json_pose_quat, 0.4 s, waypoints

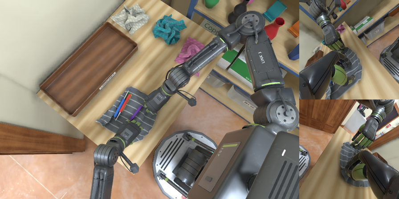R 382 -76 34, 8 4 -100, 19 98 5, 0, tips 14 43 123, 21 54 125, 4 52 125, -13 49 122, -28 50 110. L 384 71 46, 0 -4 -100, 1 100 -4, 33, tips 15 -23 124, 21 -71 125, 4 -71 125, -13 -71 122, -28 -73 109. Base. Camera 295 96 933, 14 -21 -97, -81 -59 1
{"right": {"position": [0.382, -0.076, 0.034], "rotation": [0.039, 0.099, 0.994, 0.024], "gripper": 0.000, "thumb": [0.014, 0.043, 0.123], "index": [0.021, 0.054, 0.125], "middle": [0.004, 0.052, 0.125], "ring": [-0.013, 0.049, 0.122], "little": [-0.028, 0.050, 0.110]}, "left": {"position": [0.384, 0.071, 0.046], "rotation": [0.001, -0.004, -1.000, 0.020], "gripper": 0.033, "thumb": [0.015, -0.023, 0.124], "index": [0.021, -0.071, 0.125], "middle": [0.004, -0.071, 0.125], "ring": [-0.013, -0.071, 0.122], "little": [-0.028, -0.073, 0.109]}, "base": [0.000, 0.000, 0.000]}

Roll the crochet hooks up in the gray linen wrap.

{"right": {"position": [0.380, -0.075, 0.029], "rotation": [0.039, 0.116, 0.992, 0.018], "gripper": 0.001, "thumb": [0.016, 0.045, 0.122], "index": [0.021, 0.050, 0.124]}, "left": {"position": [0.377, 0.071, 0.025], "rotation": [0.001, -0.005, -1.000, 0.019], "gripper": 0.035, "thumb": [0.015, -0.022, 0.124], "index": [0.021, -0.073, 0.125], "ring": [-0.013, -0.072, 0.122], "little": [-0.028, -0.075, 0.109]}}
